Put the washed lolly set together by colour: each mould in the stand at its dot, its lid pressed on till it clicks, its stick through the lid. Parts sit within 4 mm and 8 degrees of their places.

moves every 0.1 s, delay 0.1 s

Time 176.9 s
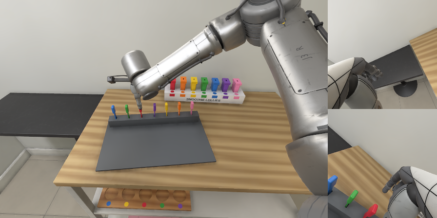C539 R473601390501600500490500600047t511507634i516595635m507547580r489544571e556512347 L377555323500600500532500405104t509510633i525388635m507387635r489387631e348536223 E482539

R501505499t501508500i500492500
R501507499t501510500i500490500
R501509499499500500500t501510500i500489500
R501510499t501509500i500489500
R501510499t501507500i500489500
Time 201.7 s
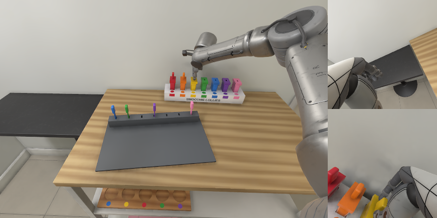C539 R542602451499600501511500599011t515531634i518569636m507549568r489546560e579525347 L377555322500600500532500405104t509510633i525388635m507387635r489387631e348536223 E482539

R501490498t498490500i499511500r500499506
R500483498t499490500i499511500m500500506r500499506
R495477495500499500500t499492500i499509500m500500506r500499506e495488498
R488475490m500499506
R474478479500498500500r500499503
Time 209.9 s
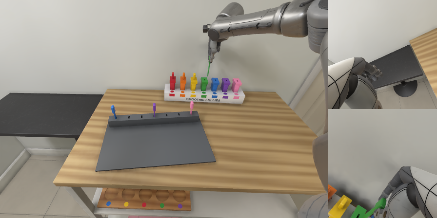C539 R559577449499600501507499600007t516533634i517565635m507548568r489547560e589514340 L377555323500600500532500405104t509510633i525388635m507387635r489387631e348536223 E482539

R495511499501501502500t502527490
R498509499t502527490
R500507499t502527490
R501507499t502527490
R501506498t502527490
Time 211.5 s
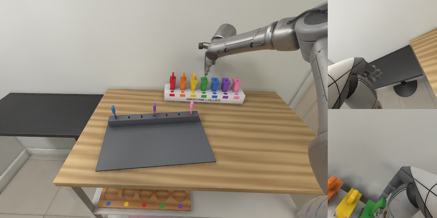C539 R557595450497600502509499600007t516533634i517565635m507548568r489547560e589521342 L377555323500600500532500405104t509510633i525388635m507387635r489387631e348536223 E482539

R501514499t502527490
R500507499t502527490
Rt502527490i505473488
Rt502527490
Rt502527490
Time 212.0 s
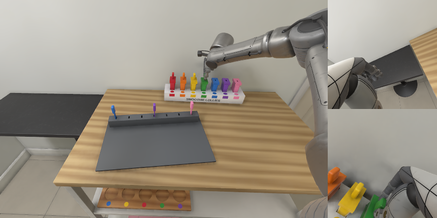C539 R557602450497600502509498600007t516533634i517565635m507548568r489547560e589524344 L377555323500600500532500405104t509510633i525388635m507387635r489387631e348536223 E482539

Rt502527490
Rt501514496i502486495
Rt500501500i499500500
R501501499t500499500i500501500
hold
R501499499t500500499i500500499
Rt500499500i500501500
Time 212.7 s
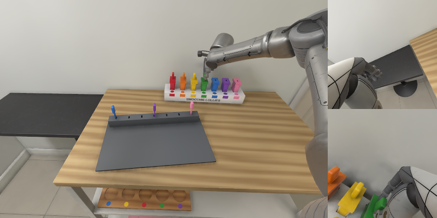C539 R557602450497600502509499600010t515531634i518567636m507548568r489547560e589524343 L377555323500600500532500405104t509510633i525388635m507387635r489387631e348536223 E482539

R500497498t499496500i499505500m500500501
R500497498t499492500i500510500m500499505r500498505
R500493498t498490500i499511500m500499504r500497507e496497501
R500486499t498490500i499511500m500499508r500497507e496495500
R497480497t499492500i500509500m500500507r500499506e497492498
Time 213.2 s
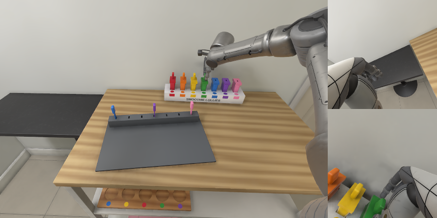C539 R557600449497600502509499600024t514522634i517578635m507547572r489544566e589524343 L377555322500600500532500405104t509510633i525388635m507387635r489387631e348536223 E482539

R492476494t499496500m500500506e497489497
R480476488500499500500i500502500r500500503e496486497
R464481479500498500500e493483497
R453488473500498499500m500500501
R447493471500497499500
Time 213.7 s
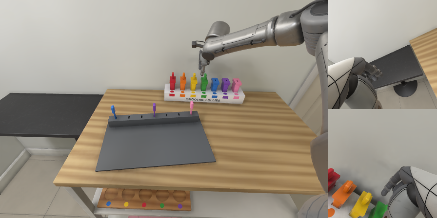C539 R546590443497600502507498600033t513517634i516585635m507547579r489543571e589516341 L377555322500600500532500405104t509510633i525388635m507387635r489387631e348536223 E482539

R446497470499497500500
R446499470499497500500e479491504
R446499470499497500500e475491505
R446501469499497500500e473493506
R446502469e471496507
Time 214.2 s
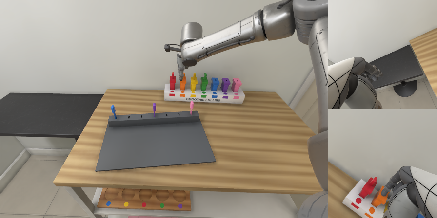C539 R517589428498600502502498600033t513517634i516585635m507547580r489543571e581510341 L377555323500600500532500405104t509510633i525388635m507387635r489387631e348536223 E482539

R446503470499498500500e468497507
R446503470499497499500e466499507
R447504470500497499500e464499506
R447505470500497500500e462500505
R447506470499497500500e460501504
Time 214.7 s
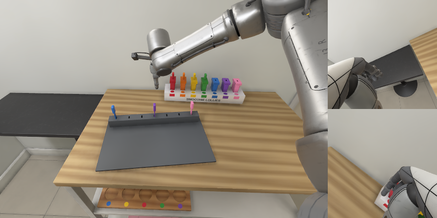C539 R488591412499600501498499600033t513517634i516585635m507547580r489543571e565507344 L377555323500600500532500405104t509510633i525388635m507387635r489387631e348536223 E482539

R447507470499497500500e458503503
R447507471500497500500e456505502
R448507471500498500500e456507500
R449508471500498500500e455508498
R454509474500497500500e458509497
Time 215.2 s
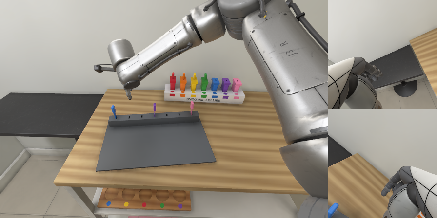C539 R460595396500600500493500600033t513517634i516585635m507547580r489543571e543508344 L377555323500600500532500405104t509510633i525388635m507387635r489387631e348536223 E482539

R462509478
R474508484500499500500
R485507490500499500500
R493505495
hold
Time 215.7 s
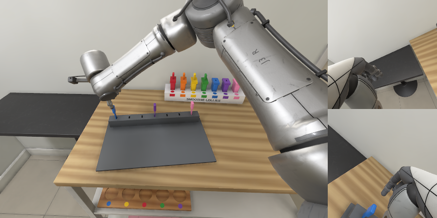C539 R444600388501600500490500599033t513517634i516585635m507547580r489543571e528512343 L377555323500600500532500405104t509510633i525388635m507387635r489387631e349536223 E482539

R501500499
hold
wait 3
R503499500
hold
hold
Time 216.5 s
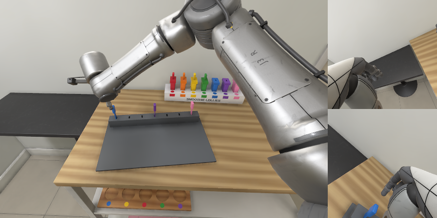C539 R444601387500600500490500599033t513517634i516585635m507547580r489543571e527513343 L377555323500600500532500405104t509510633i525388635m507387635r489387631e348536223 E482539

hold
R501506499t500503500i500496500
R501514499t501506500i500493500
R501519500500501501500t502509500i500490500
R501519500t502510500i500489500e493513503
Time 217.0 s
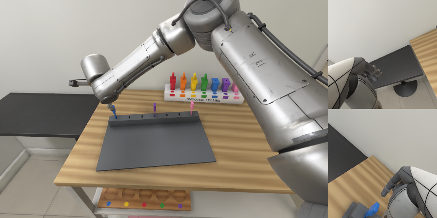C539 R444604388500600500490500599029t513519634i516581636m507547580r489543571e527515344 L377555323500600500532500405104t509510633i525388635m507387635r489387631e348536223 E482539

R501515499t501509500i500489500
R501509499500500500500t502509500i501489500
Rt501509500i500494500
R502499499t502510500i501494500
R502491499t500507498i501489497m500500499r500500499
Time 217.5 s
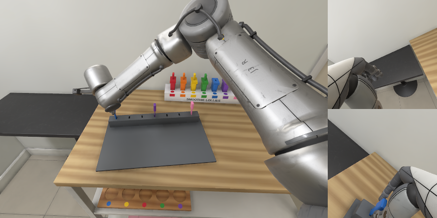C539 R444611388500600500491500600009t515532634i517567636m507547580r489543571e525519345 L377555323500600500532500405104t509510633i525388635m507387635r489387631e348536223 E482539

R501481499t501515494i504477491m500500496r500500497
R501471500t502524490i506470486
R505467501t502526490i505473488m500500496r500500497e505482494
R519472507t503530489i505473488m500500497r500500497e515483497
R534478514500501500500t503529489m500500497r500500497e527487501
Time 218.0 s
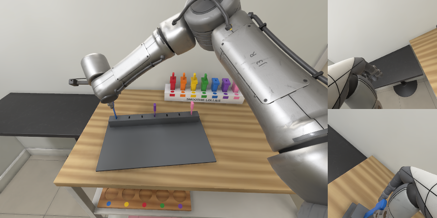C539 R444600388500600500491500600007t515532634i517563635m507547576r489543568e528512343 L377555323500600500532500405104t509510633i525388635m507387635r489387631e348536223 E482539

R548482521500502500500t503529489m500500497r500500497e538489503
R556484524t503528489m500500497r500501497e544491503
R560484525500502500500t503528490m500500497r500501497e547492501
R560485525t503528490m500500497r500501497e545495499
R559486525500502500500t503528490m500500497e543497498
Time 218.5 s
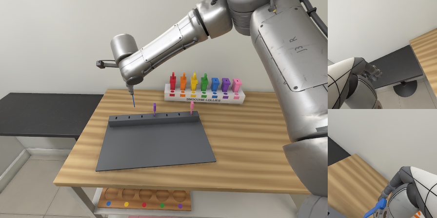C539 R468591399500600500493500600007t516533634i518564635m507547571r489544563e549505343 L377555323500600500532500405104t509510633i525388635m507387635r489387631e348536223 E482539

R559487526500502500500t503528490m500501498r500501498e541498496
R560488526500503499500t503528490m500501498e539500495
R561489526t503528490r500502499e537502494
R560489525500502500500t503528490e535503493
R560489525500502500500t503528490e532503492
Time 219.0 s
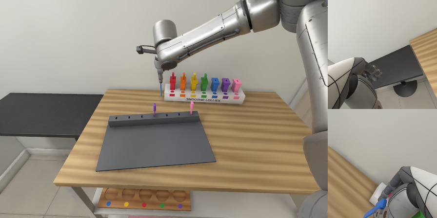C539 R499584413500600500497500600007t516532634i518564635m507548568r489546560e573504341 L377555323500600500532500405104t509510633i525388635m507387635r489387631e348536223 E482539

R560489526500502500500t503528490e528504493
R560490526500503499500t503528490e525506493
R560491526t503528490e522507494
R560491526500502500500t503528490e519507495
R560491526501502500500t503528489e516507496
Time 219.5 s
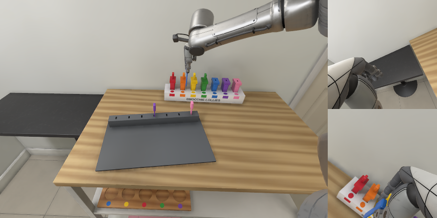C539 R531579428500600500501500600007t516532634i518564635m507548568r489547560e589505336 L377555323500600500532500405104t509510633i525388635m507387635r489387631e348536223 E482539

R560491525501503500500t503528489
R559492525t503528490
R557494525500502499500t503528490
R551496521501502499500t504528490e501512506
R541498517t504528490e498510506
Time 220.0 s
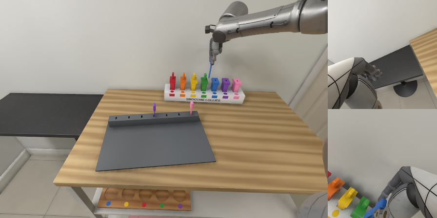C539 R562575442500600499505501600007t516532634i518564635m507548568r489547560e596511335 L377555323500600500532500405104t509510633i525388635m507387635r489387631e348536223 E482539

R528501511501501499500t504528490
R515502506t504528489
R506501502t504528489
Rt504528489
Rt504528490
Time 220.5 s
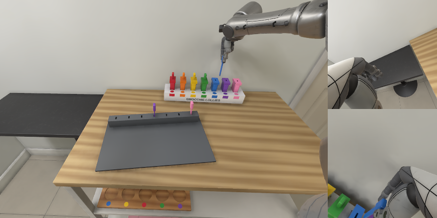C539 R576576448500600500506500600007t516533634i518564635m507548568r489547560e596514336 L377555323500600500532500405104t509510633i525388635m507387635r489387631e348536223 E482539

R500499498t504528490
R500500498500501501500t504528490
R496503499500502501500t504528490
R493507500500503502500t504528489
R492511500500503502500t504528489
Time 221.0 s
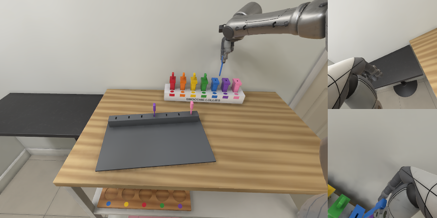C539 R575577448500600500507500600007t516532634i518564635m507548568r489547560e596515336 L377555323500600500532500405104t509510633i525388635m507387635r489387631e348536223 E482539

R494512500500503502500
R496510499
R499507498
R500507498
R501507499
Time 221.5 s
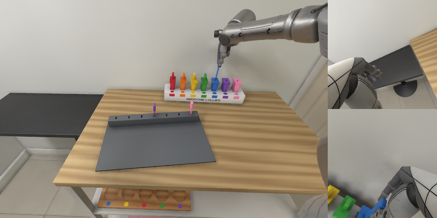C539 R572582449497600500511500599007t516533634i518564636m507548568r489547560e595516338 L377555322500600500532500405104t509510633i525388635m507387635r489387631e348536223 E482539

R500505499
hold
hold
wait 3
R499498498
hold
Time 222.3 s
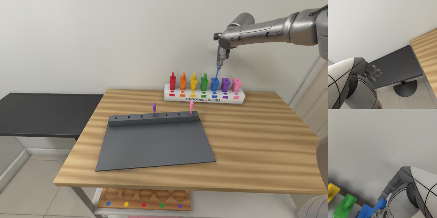C539 R572585449497600500511500599007t516533634i518564636m507548568r489547560e596518338 L377555323500600500532500405104t509510633i525388635m507387635r489387631e348536223 E482539

hold
hold
R500508498
R500516498e495506506
R500524499e494508506
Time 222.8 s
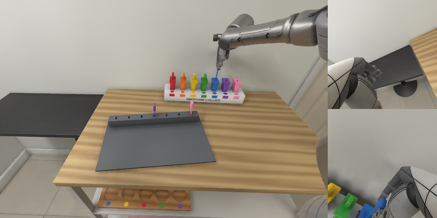C539 R572587448497600500511500599007t516533634i518564636m507548568r489547560e596518338 L377555323500600500532500405104t509510633i525388635m507387635r489387631e348536223 E482539

R500525499
R501526498
R501524498
R500518499
R500511499
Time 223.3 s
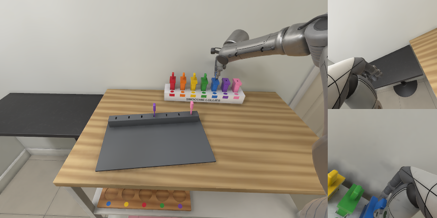C539 R572601448497600500511501599007t516533634i518564636m507548568r489547560e595523340 L377555322500600500532500405104t509510633i525388635m507387635r489387631e348536223 E482539

hold
R500502498
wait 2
R501501499t504521493i503479492
Rt502507498i501493498
R500500498t500499500i500501500
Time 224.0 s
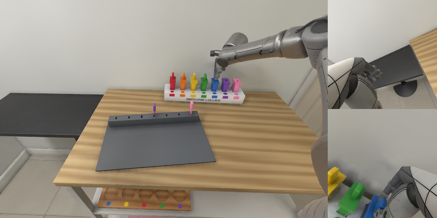C539 R572602449497600500511500599007t516533634i518565636m507548568r489547560e595524341 L377555323500600500532500405104t509510633i525388635m507387635r489387631e348536223 E482539

R500499498
hold
R501498499t500499500i500500499
Rt500498500i500502500
R500496499t499494500i499508500m500499504r500499503
